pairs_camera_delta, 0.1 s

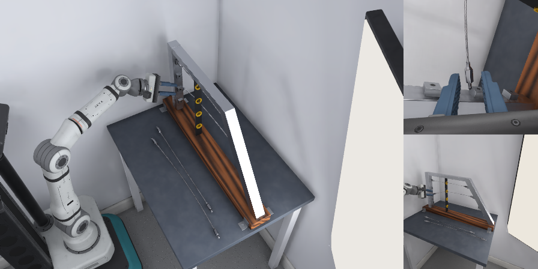R -119 -189 1584, 88 0 48, -18 93 32, 26. Base. Camera 1322, -1 -64 -77

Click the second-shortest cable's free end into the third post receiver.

position x=+15 y=-5 z=+14 rotation rx=+0.7 ry=-0.4 rz=+0.3 grip=-2
